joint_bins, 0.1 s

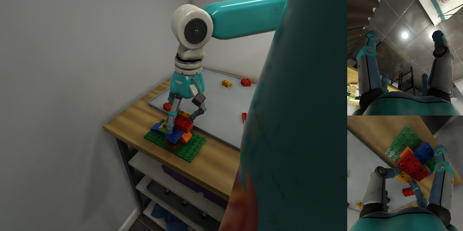R joints 2 66 -29 123 56 -83 45, 279 -385 86, 0 0 -100, 100 -4 0, 25, tips 0 -18 122, 75 0 122, 0 20 122, -75 0 122. L joints -55 49 40 137 -113 93 -88, 99 518 185, 0 0 -100, 0 -100 0, 126, tips 0 73 123, 73 0 123, 0 -73 123, -73 0 123. Torso joints 591. Base. Head -58 40. Camera 120 -72 375, 41 -65 -64, -85 -53 0

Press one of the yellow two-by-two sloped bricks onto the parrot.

128 127 127 126 127 129 127 21 128 128 128 128 128 128 128 128 128 128 128 128 128 128 128 128 128 128 128 255 128 128 128 128 128 128 128 128 128 128 128 128 128 128 128 128 128 128
